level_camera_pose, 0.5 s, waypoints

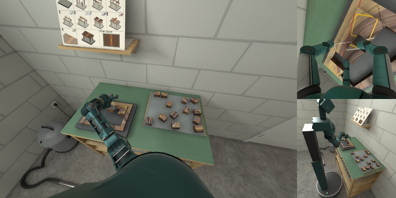R -285 610 468, 8 89 44, -18 45 -88, 66, tips 0 -46 152, 34 20 152, -34 20 153. Base. Camera 731, 0 76 66, 100 0 0
R429653367508589544482545412066t500500500i500500500m500500500 B500500500

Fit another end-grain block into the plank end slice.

R429659367508589545482546413052i492495498m508496498
